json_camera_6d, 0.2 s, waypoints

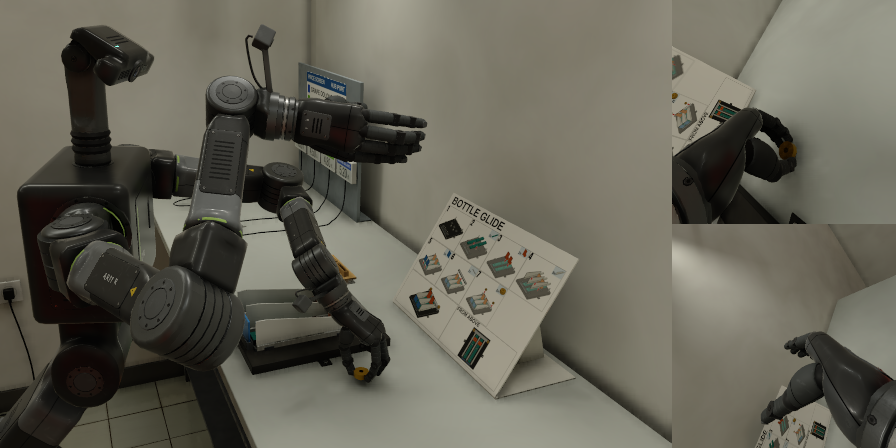R 74 -152 915, 75 -11 65, 64 35 -68, 96, tips 15 -12 123, 21 106 124, 4 106 125, -13 107 122, -28 104 102. L 49 284 1238, -1 94 35, -93 -14 35, 21, tips 15 -28 124, 25 -64 125, 5 -64 126, -9 -41 58, -21 -40 52. Base. Camera 721, 2 -94 -35
{"right": {"position": [0.074, -0.152, 0.915], "rotation": [0.153, -0.928, -0.339, 0.641, 0.354, -0.681], "gripper": 0.096, "thumb": [0.015, -0.012, 0.123], "index": [0.021, 0.106, 0.124], "middle": [0.004, 0.106, 0.125], "ring": [-0.013, 0.107, 0.122], "little": [-0.028, 0.104, 0.102]}, "left": {"position": [0.049, 0.284, 1.238], "rotation": [-0.378, 0.318, -0.870, -0.926, -0.142, 0.350], "gripper": 0.021, "thumb": [0.015, -0.028, 0.124], "index": [0.025, -0.064, 0.125], "middle": [0.005, -0.064, 0.126], "ring": [-0.009, -0.041, 0.058], "little": [-0.021, -0.040, 0.052]}, "base": [0.000, 0.000, 0.000]}

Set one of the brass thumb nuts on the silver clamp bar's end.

{"right": {"position": [0.074, -0.152, 0.916], "rotation": [0.150, -0.929, -0.338, 0.641, 0.351, -0.682], "gripper": 0.096, "thumb": [0.015, -0.012, 0.123], "index": [0.021, 0.106, 0.124], "middle": [0.004, 0.106, 0.125], "ring": [-0.013, 0.107, 0.122], "little": [-0.028, 0.104, 0.102]}, "left": {"position": [0.052, 0.256, 1.241], "rotation": [-0.270, 0.326, -0.906, -0.963, -0.111, 0.247], "gripper": 0.007, "thumb": [0.016, -0.046, 0.119], "index": [0.023, -0.054, 0.123], "middle": [0.005, -0.055, 0.122], "ring": [-0.010, -0.042, 0.057], "little": [-0.021, -0.041, 0.051]}, "base": [0.000, 0.000, 0.000]}
